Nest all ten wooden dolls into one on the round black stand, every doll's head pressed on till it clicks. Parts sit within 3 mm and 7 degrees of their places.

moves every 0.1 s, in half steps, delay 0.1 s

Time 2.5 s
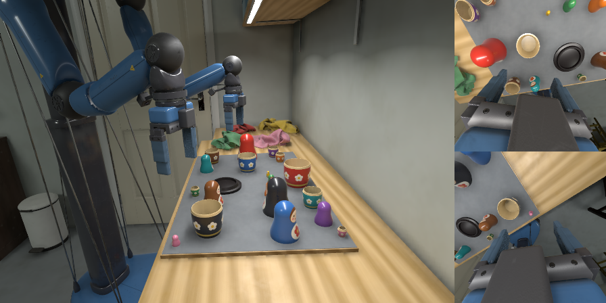C518 R470552388500600500459500409094e401517421 L503562510500600500459500409094e429523531

hold
B502496505
B506487517
B513476533
B519465548
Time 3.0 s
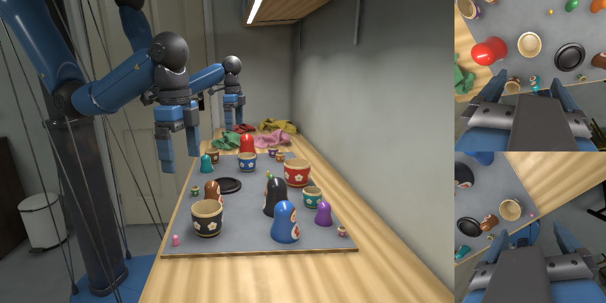C518 R475551388500600499464500407094e405517416 L503562513500600499464500407094e427523528

B524456559
B527451566
B528451568
B526454566
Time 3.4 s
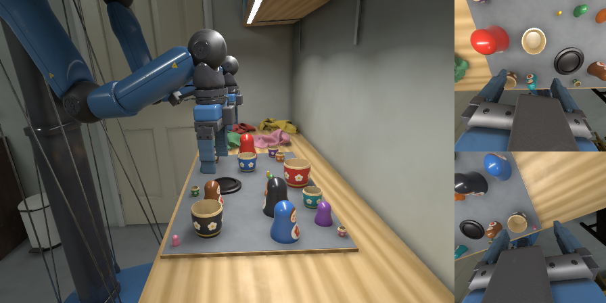C518 R497552385500600500482500402094e422517401 L500562513500600500482500402094e423523515

B523459559
B518466548
B513476534
B506488517
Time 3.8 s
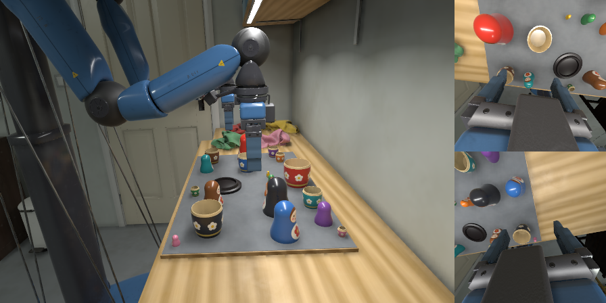C518 R513552388500600500496500400094e435517394 L498562515500600500496500400094e421523507

hold
hold
hold
hold
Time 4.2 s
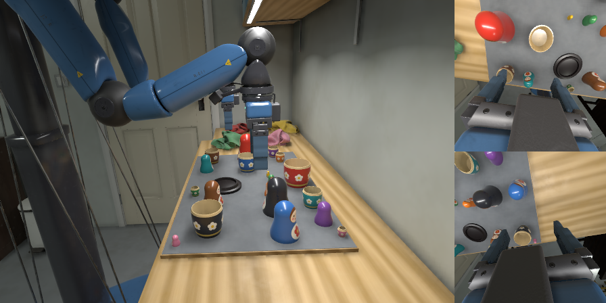C518 R514552390500600500498500400094e438517393 L497562516500600500498500400094e421523505

hold
hold
hold
hold
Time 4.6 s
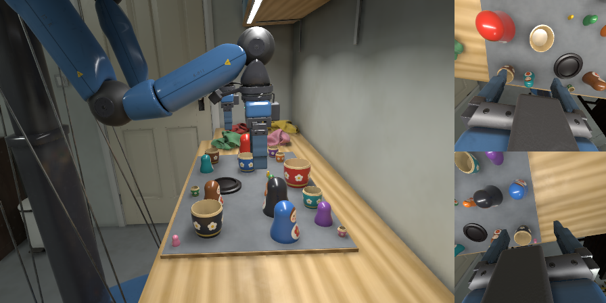C518 R514552389500600500498500400094e438517393 L497562515500600500498500400094e421523505

hold
R498498506 L498498504
R501496516 L499488512500498498500
R506496528 L500474524500496496500
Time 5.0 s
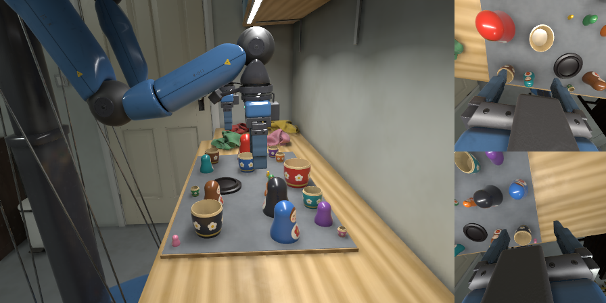C518 R514552391500600500498500400094e438517393 L497561516501600500499500400094e421523505

R513492551500496498500 L501456540501490488500
R515490575500492498500 L502440556501480478500
R518486599500488496500 L504434562502472468500
R521482614500484494500 L504436564504468462500
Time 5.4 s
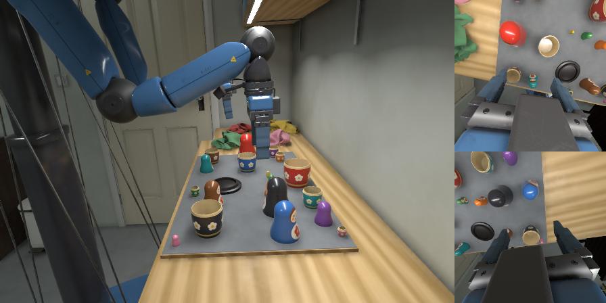C518 R518550406502600500503500400094e441515399 L498549527516599502512500401094e418524507

R523482618501480492500 L504438562508468460500
R525482616502476492460 L506438561510468461500
R525482616502472492460 L506434565514466463500
R525482616503470490460 L504430568514468465500
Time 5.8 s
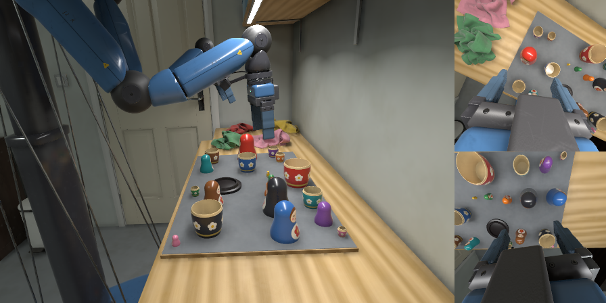C518 R523546432507600501521500402094e446511409 L499535541542589517537500407094e412525506

R525484618505472490500 L502430566512476475500
R525482620504474492460 L500438562509486485500
R525482620502476492460 L499452548504494492500
R525482618502478492462 L498470530
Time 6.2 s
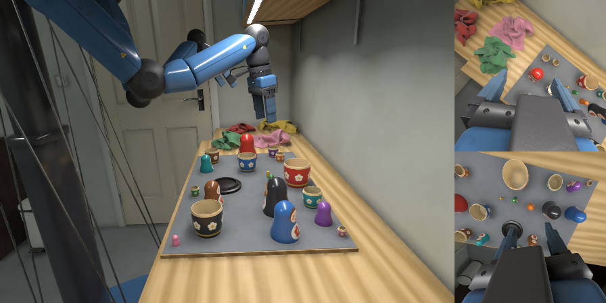C518 R528542458513599505540500408045e452504421 L499521554551581528548500412094e414524509

R523482614504484494500 L499486514
R521482608504488496500 L500496502
R518486591
R515488573
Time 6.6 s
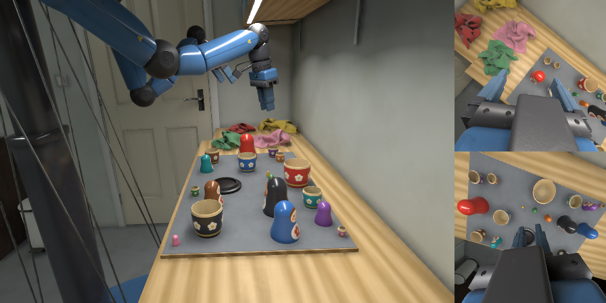C518 R533539482515599508549500413022e458492433 L499520556551581528548500412094e416524510

R511490551
R506494532
R503498516
hold
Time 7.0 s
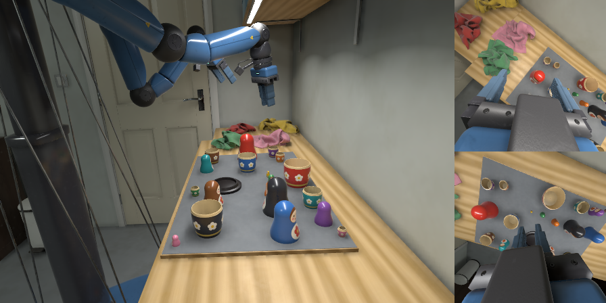C518 R535538490515599508549500413022e461484439 L499520556551581528548500412094e416524510

hold
hold
hold
R500500498
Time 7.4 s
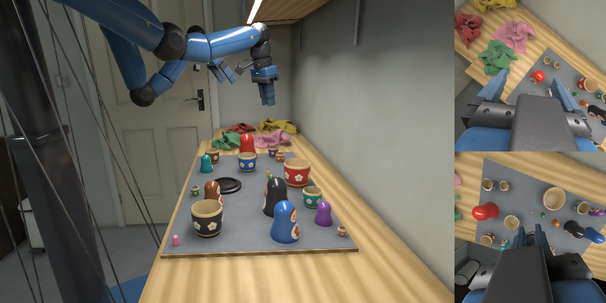C518 R535538490515599508549500413022e461484439 L499520556551581528548500412094e416524510

hold
R500498498
hold
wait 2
R500502500 L500500500
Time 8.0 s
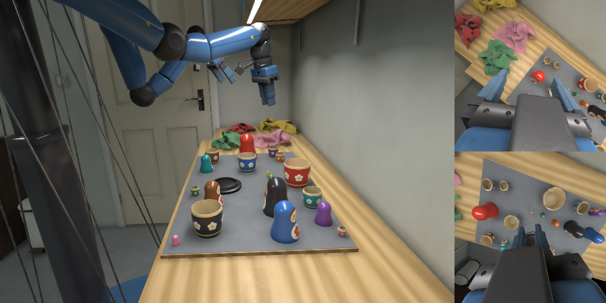C518 R535538490515599508549500413022e461485438 L499520556551581528548500412094e416524510

R500510500e500510500 L500508500e502508500
R500518500e498522500 L500518500e502520500
R500526500e498532500 L500528500e502530500
R500534500e500538500 L500534500e502536500
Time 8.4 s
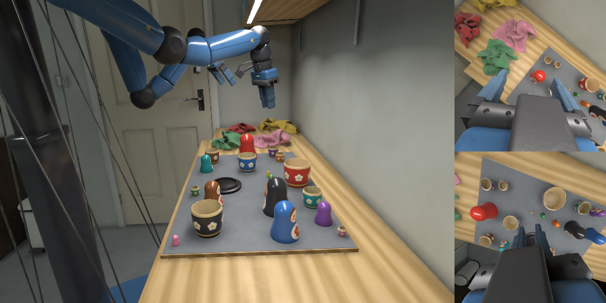C518 R535542490515598509549500413022e461489438 L499524556551581528548500412094e416528510

R500544500e500542500 L500542500e498542500
R500552500e498544500 L500550500e494544498
R500552500e498544500 L500552500e494544496
R498548500e498544500 L498548500e496542498
